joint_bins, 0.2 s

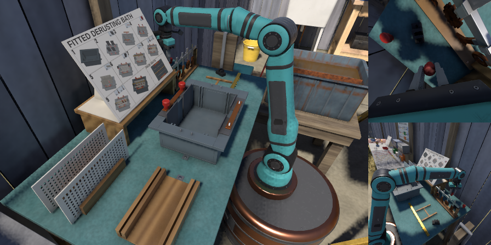R joints 4 12 84 0 84 -71, 777 -53 94, 0 0 -100, -92 39 0, 27. Base. Camera 84 910 639, 39 -65 -65, -86 -52 0

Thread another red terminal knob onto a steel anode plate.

131 124 118 129 142 114 1 128 128 128
